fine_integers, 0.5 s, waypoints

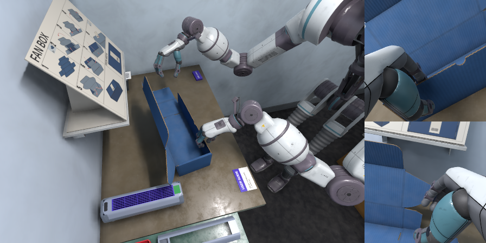R 641 -515 235, 30 35 -88, 93 -31 19, 50, tips 21 23 153, 30 93 155, 6 93 154. L 653 -158 91, 20 -13 -97, -95 20 -22, 19, tips 22 -37 153, 30 -78 155, 6 -75 155. Base. Camera 967 203 846, -29 -54 -79, -86 51 -3
64144,-51477,23521,-23588,-17765,-7150,4999,2145,2265,15317,3013,9301,15472,600,9308,15406,65252,-15795,9061,-19093,23785,-3533,1895,2166,-3708,15313,2991,-7760,15453,564,-7527,15507,0,0,0

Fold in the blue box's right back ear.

64123,-51493,23516,-23587,-17764,-7148,5000,2132,2252,15321,3031,9330,15454,599,9316,15401,65235,-15801,9058,-19092,23790,-3531,1052,2181,-4468,15314,2995,-7528,15446,560,-7479,15399,-9,-1,-2
